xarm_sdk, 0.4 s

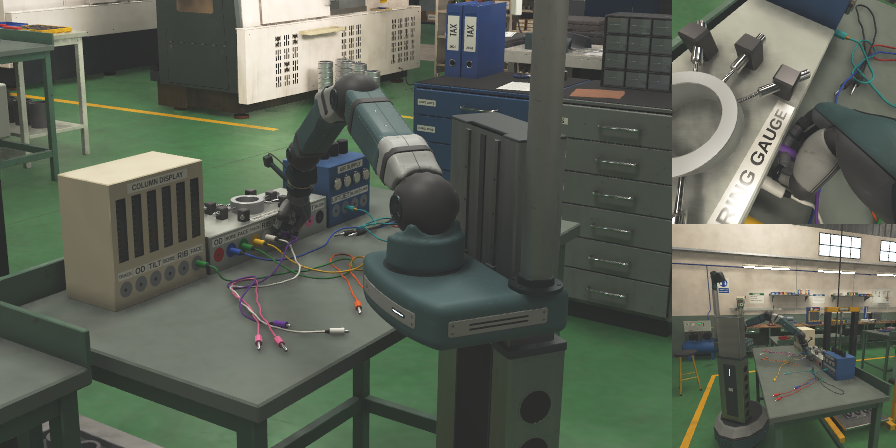R 92 -705 30, 56 -7 -82, -75 -47 -47, 0, tips 15 37 104, 18 57 109, 7 45 62. Base. Camera 835 1563 767, -35 -89 -28, -93 37 0
arm.set_servo_cartesian([91.9, -704.9, 29.7, -150.4, -18.6, -67.9])
arm.set_gripper_position(0)
arm.move_thumb(14.9, 36.8, 104.1)
arm.move_index(18.4, 57.5, 108.5)
arm.move_middle(6.6, 45.3, 62.5)
base.move(0.0, 0.0, 0.0)

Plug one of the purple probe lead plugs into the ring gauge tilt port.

arm.set_servo_cartesian([85.7, -696.4, 30.1, -150.9, -18.5, -67.3])
arm.set_gripper_position(69)
arm.move_thumb(15.1, 30.3, 104.9)
arm.move_index(17.5, 63.4, 107.8)
arm.move_middle(6.6, 44.8, 65.0)
base.move(0.2, 0.0, 0.1)
